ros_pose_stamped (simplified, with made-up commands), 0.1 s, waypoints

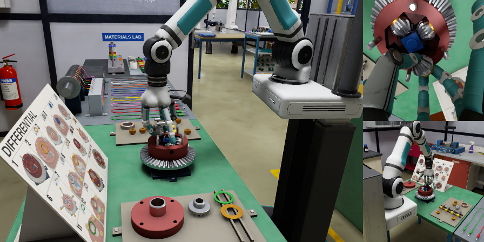R 566 203 131, 0 0 -100, 99 14 0, 22, tips 0 -19 147, 97 -32 141, 12 15 147, -10 15 147, -97 -32 141. Base. Camera 565 1079 513, -8 -92 -37, -100 8 2
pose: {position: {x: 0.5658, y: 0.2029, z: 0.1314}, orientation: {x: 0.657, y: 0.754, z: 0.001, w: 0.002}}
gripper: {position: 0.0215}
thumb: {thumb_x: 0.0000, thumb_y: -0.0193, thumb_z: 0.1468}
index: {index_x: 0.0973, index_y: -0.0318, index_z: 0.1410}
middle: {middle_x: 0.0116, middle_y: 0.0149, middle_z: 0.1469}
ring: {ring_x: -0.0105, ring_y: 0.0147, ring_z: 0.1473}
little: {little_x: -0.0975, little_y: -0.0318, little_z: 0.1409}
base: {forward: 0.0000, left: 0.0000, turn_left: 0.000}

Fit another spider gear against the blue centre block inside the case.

pose: {position: {x: 0.5658, y: 0.2029, z: 0.1114}, orientation: {x: 0.654, y: 0.757, z: -0.001, w: 0.001}}
gripper: {position: 0.0068}
thumb: {thumb_x: 0.0000, thumb_y: -0.0139, thumb_z: 0.1445}
index: {index_x: 0.0981, index_y: -0.0318, index_z: 0.1401}
middle: {middle_x: 0.0111, middle_y: 0.0110, middle_z: 0.1454}
ring: {ring_x: -0.0087, ring_y: 0.0092, ring_z: 0.1453}
little: {little_x: -0.0981, little_y: -0.0319, little_z: 0.1401}
